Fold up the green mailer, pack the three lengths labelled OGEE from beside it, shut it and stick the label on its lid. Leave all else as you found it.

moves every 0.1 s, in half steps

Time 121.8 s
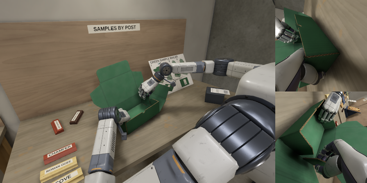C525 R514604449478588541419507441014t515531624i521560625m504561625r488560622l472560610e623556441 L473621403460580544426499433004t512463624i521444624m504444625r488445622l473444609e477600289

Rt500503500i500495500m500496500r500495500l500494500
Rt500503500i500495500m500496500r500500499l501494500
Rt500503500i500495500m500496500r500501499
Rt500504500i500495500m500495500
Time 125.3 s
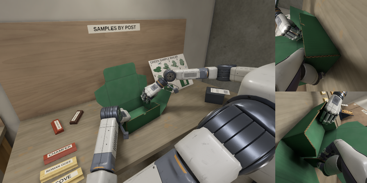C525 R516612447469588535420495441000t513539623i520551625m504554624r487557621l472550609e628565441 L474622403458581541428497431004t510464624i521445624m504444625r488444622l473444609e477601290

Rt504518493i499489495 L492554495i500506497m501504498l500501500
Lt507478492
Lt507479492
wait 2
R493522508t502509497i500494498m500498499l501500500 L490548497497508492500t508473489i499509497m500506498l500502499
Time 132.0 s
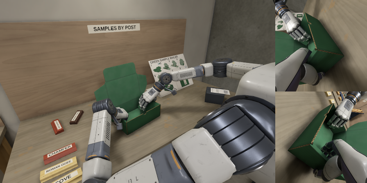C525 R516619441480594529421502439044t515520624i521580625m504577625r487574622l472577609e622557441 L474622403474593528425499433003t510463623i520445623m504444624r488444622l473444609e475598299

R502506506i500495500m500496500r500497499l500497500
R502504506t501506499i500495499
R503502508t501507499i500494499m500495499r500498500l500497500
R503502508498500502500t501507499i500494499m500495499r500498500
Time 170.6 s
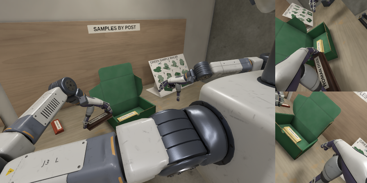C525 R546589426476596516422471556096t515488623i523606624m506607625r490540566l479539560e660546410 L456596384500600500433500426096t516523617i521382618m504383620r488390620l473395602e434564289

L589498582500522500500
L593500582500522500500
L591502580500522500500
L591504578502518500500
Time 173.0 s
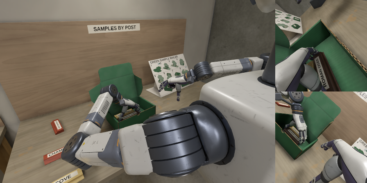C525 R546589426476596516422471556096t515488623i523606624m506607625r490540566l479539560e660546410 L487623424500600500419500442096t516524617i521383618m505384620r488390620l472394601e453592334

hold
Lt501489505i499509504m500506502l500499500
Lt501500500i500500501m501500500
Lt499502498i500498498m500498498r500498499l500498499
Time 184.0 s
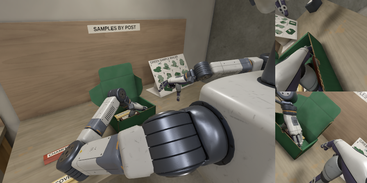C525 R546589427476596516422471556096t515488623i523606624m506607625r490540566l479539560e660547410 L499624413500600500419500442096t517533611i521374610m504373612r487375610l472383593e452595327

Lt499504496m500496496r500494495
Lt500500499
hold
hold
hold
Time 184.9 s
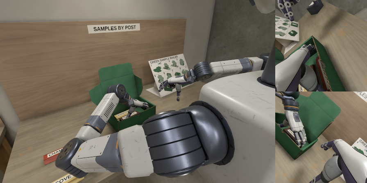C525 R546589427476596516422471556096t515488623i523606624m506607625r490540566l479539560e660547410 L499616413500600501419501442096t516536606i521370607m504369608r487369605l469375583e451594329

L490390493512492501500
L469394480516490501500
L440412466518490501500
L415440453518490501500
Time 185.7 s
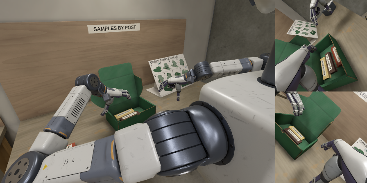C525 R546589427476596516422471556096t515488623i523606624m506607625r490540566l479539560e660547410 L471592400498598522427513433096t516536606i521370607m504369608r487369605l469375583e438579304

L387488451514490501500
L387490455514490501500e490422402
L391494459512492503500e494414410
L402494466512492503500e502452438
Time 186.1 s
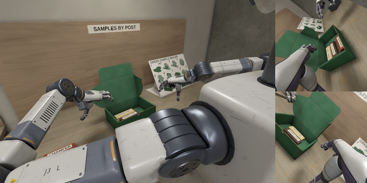C525 R546589426476596516422471556096t515488623i523606624m506607625r490540566l479539560e660547410 L450590392495595531431519430096t516536606i521370607m504369608r487369605l469375583e435566284

L414494469510494501500e512520467
L420498471510494501500
L426498473510494501500
L440500478506494502500
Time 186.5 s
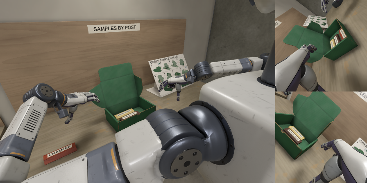C525 R546589427476596516422471556096t515488623i523606624m506607625r490540566l479539560e660547410 L435589387493593537434524429096t516536606i521370607m504369608r487369605l469375583e438572279

L467498486
L488498495500498500500
hold
hold
hold
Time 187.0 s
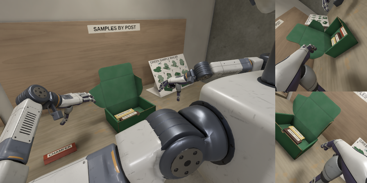C525 R546589427476596516422471556096t515488623i523606624m506607625r490540566l479539560e660547410 L432589386493592538435524428096t516536606i521370607m504369608r487369605l469375583e439574279

Lt500499502i500503503m500501501
Lt501494507i501507508m500505505r500517508l500504505
Lt502487512i502514512m501514511r500559507l503534522
Lt499482513i502520513m502516512r502583478l508571512
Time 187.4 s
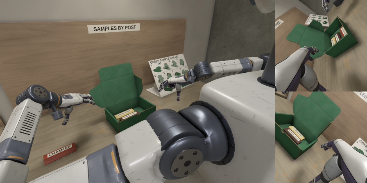C525 R546589427476596516422471556096t515488623i523606624m506607625r490540566l479539560e660547410 L432589386493592538435524428096t517527615i523380617m505379616r487413614l471397601e439574279

Lt500483510i501515509m502517511r502565458l509577477
Lt500489505i500510505m501512507r502528458l505546457
Lt499494502i500505502r501506479l503514467
Ll500501487
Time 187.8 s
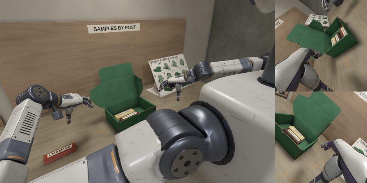C525 R546589426476596516422471556096t515488623i523606624m506607625r490540566l479539560e660547410 L432589386493592538435524428096t516512623i523394624m506393625r490460568l478461563e439574279

Lr501500498l501500496
hold
Ll501500499
Ll500500499
hold
Le505524512
Le512550523
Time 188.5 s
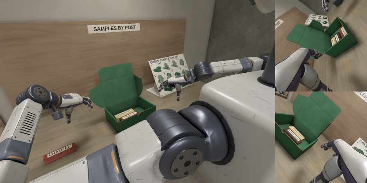C525 R546589426476596516422471556096t515488623i523606624m506607625r490540566l479539560e660547410 L432589386493592538434524428096t515512623i523394624m506394626r490460566l479461560e439575279

Le518570533
Le519566539
Le519560541
hold
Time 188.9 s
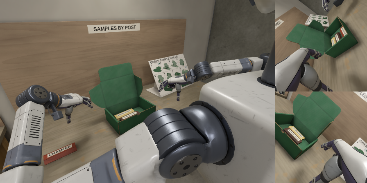C525 R546589427476596516422471556096t515488623i523606624m506607625r490540566l479539560e660547410 L432589386493592538435524428096t515512623i523394624m506394626r490460566l479461560e442587286

hold
L500500500
hold
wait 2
R496500500
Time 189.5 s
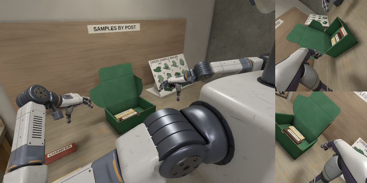C525 R546589427476596516422471556096t515488623i523606624m506607625r490540566l479539560e660547410 L432589386493592538435524428096t515512623i523394624m506394626r490460566l479461560e443589287

R476498496498502496500 L494502504502498502500
R447498489496504494500 L487504509506498502500
R413496484493506490500 L477508516508496501500
R388496479491506487500e366474531 L473510520510494501500
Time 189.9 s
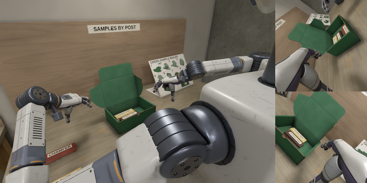C525 R535589425481597513423477559096t515488623i523606624m506607625r490540566l479539560e650546413 L429590388491591541436526428096t515512623i523394624m506394626r490460566l479461560e443589288

R374494476489506485500 L471508522512494501500
R374496478489508485500 L473508524512494501500
R377508486489508485500 L476508528510494503500
R382524500491508487500e359502487 L480508531508496503500
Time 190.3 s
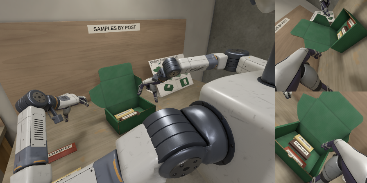C525 R512589421492599506424489564096t515488623i523606624m506607625r490540566l479539560e621541417 L424591394488588547438530428096t515512623i523394624m506394626r490460566l479461560e444592291

R391550513491508487500e368514478 L482506533508498501500
R403570522491508489500e388532475 L484506535508498501500
R431592524e418548479 L490506537508498501500
R459606521498502498500 L496506538506498502500
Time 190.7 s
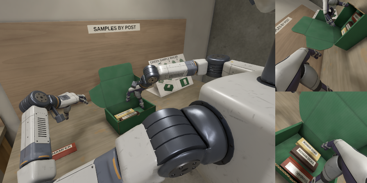C525 R495603425499600501426498567096t515488623i523606624m506607625r490540566l479539560e599546413 L422592400487585551439534428096t515512623i523394624m506394626r490460566l479461560e444592295

R485602515 L506508538504498502500
R497586508 L512506537
R500570504 L520504533
R502560500 L524504529
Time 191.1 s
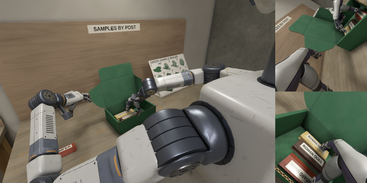C525 R494619426498600501426498568096t515488623i523606624m506607625r490540566l479539560e596556411 L424593407486585552439534428096t515512623i523395624m506394626r490460566l479461560e445594300

R502538500 L528504526
L532506524
R502528500 L540504503500506500500i502496499
Rt504502501m502498501 L549498477498510500500i503495498m501497499
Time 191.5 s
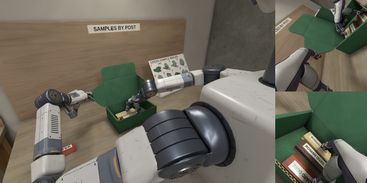C525 R494619427498600503427496568096t511485622i523606624m505609624r490540566l479539560e596558411 L429593408487584553439535429096t515512623i522398626m505396626r490460566l479461560e446595301

Rt505503502 L556490464490516493500i504493498
Rt506504502m502496502 L560486470483518485500m502496499
Rt506504502 L563486484479512479500i502494498m501497499
Rt506504502m502494502 L570490495478500477500m500500499
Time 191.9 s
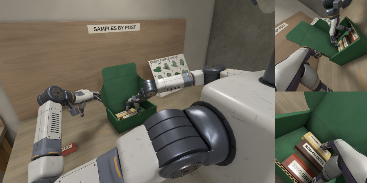C525 R494619427498600503426496568096t513486622i523606624m506609624r490540566l479539560e596558411 L442591402500589545436535431096t515512623i524395625m507392625r490460566l479461560e445594298

Rt507505502m502494503 L570494505480484477500i501495498m500501500
L567496514483474479500
Rt507506502m501493503 L558500522487468481500
Rm501492502 L550506527487466483500
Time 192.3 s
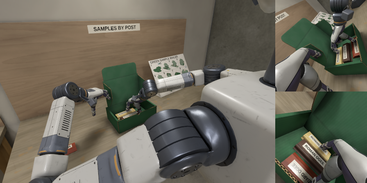C525 R494619427497600503426496568096t514486622i523606624m507609625r490540566l479539560e596558411 L454590404504593536454533418096t515512623i524394624m507393625r490460566l479461560e444593298

Rt507506502 L542510531489464483500
Rm501491502 L536510534491464485500
Rt508507503m501491502 L528512536493462486500e512518531
Rm501490502 L525514538493462490500
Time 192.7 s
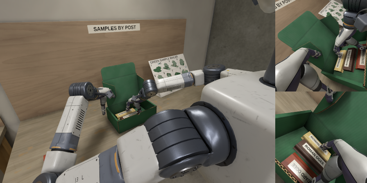C525 R494619427497600503426496567096t514486622i523606624m507609625r490540566l479539560e596558411 L462591409505595531478532408096t515512623i524393624m507393625r490460566l479461560e446595302

L521514541496460494500
Rt508508503m500489502 L515514543496462498500
L503514540496472500500i500498499
Rm500488502 L490512535m499500500
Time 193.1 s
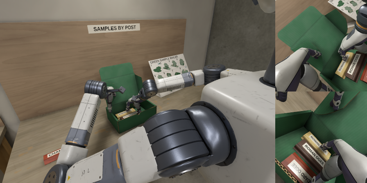C525 R494619427497600503426496567096t515486622i523606624m507609625r490540566l479539560e596558411 L464593416500596530499530404096t515512623i525393624m507394625r490460566l479461560e449598310

Rt508508503 L480512529i499500500
L480512525i499500500
Rt508509503m500487502 L483508519
L492504507m499497500
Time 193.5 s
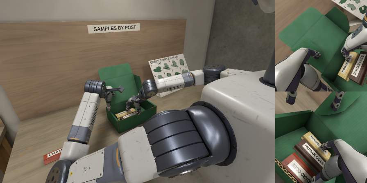C525 R494619427497600503426496567096t515487623i523606624m507608625r490540566l479539560e596558411 L462594420499596529499529404096t515512623i523395624m507396625r490460566l479461560e449598314

Rm500486502 L503498484
Rt508509503 L511494457m499496500
L519488429
Rt508510503 L522486406i500499500
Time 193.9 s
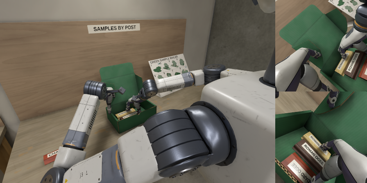C525 R494619427497600503426496567096t515487623i523606624m506604625r490540566l479539560e596558411 L465592410499596529499529404096t515512623i523395625m506392625r490460566l479461560e448597307

L517484395e489486398
Rm500492502 L509488389m500501500e499488392
Rm500494502 L493492390e513498391
Rt506509503m500495502 L479496393e529512396
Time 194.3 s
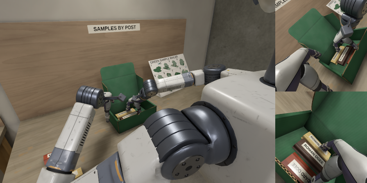C525 R494619427497600503426496567096t516488623i523606624m506602625r490540566l479539560e596558411 L466589389499595530499530405096t515512623i523394624m506393625r490460566l479461560e447596288

Rm500496502 L468498410
Rt505508502 L466502434
Rm501497502 L474504466
Rm501498502 L485504489
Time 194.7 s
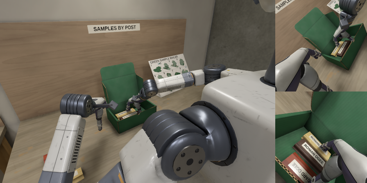C525 R494619427497600503426496567096t516489623i523606624m506603626r490540566l479539560e596558411 L461589377499596530499530404096t515512623i523394624m506393625r490460566l479461560e453600275

hold
Rm501499501
Rt505507502m501500501
Rm501501501
L494504504
Rt504507502m501502501 L492504507
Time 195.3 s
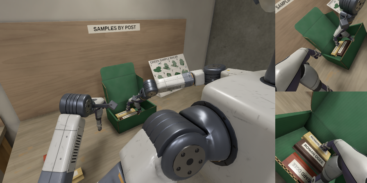C525 R494619426497600503426496567096t516489623i523606624m506603626r490540566l479539560e596558411 L461589377499596529499529404096t515512623i523394624m506393625r490460566l479461560e453599275

Rm501503500 L491506509
Rt504506502
Rm501504500
hold
Rm502505501
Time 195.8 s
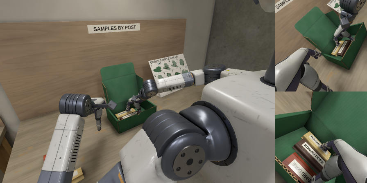C525 R494619426497600503426496568096t516489623i523606624m506604625r490540566l479539560e596558411 L460589378499596529499529404096t515512623i523394624m506393625r490460566l479461560e453599276

Rt504505501
Rm502506500
Rt504504501
hold
